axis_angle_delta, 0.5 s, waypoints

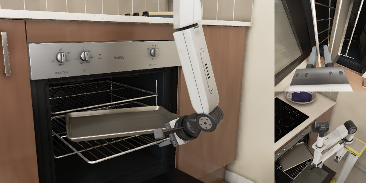R 366 174 -1, 83 11 -55, 54 6 84, 18. Camera -185 675 306, 78 -58 -21, -60 -80 0

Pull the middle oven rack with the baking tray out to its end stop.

position: -0.4 0.1 0.2; rotation: -0.32 0.92 0.24 2.0; gripper: 5.4
